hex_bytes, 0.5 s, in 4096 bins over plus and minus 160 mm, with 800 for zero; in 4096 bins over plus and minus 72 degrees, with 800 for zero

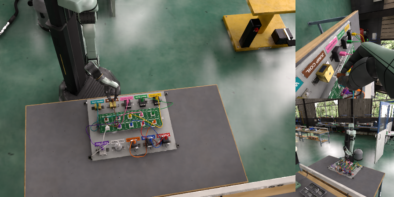R -92 1859 1009, 9 73 -68, 98 4 18, 2, tips 20 41 149, 22 69 150, 8 54 77, -13 51 68. Base. Camera 2754, 7 87 48, 100 -8 0

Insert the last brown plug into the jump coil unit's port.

8728118757BD82783BFFF800800800800800800800800800800800800800800800
